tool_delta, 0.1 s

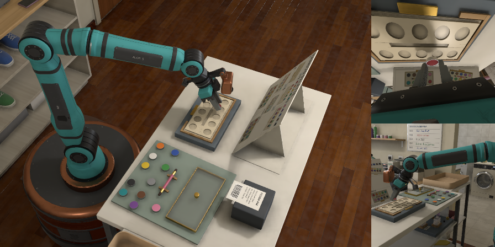R 135 1247 1181, 47 88 -8, 15 1 99, 28. Camera 1328, 0 76 65, 100 0 0

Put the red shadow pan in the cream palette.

R485548517496502495492
